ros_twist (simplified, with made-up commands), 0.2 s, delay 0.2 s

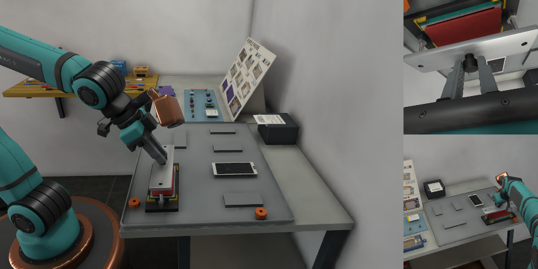R 442 -155 103, 54 -10 -84, 18 98 0, 22. Camera 404 -705 473, 22 85 -49, 97 -24 3

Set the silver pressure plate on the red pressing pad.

twist: {linear: {x: 0.003, y: -0.001, z: -0.026}, angular: {x: 0.00, y: 0.00, z: 0.00}}
gripper: {position: 0.016}
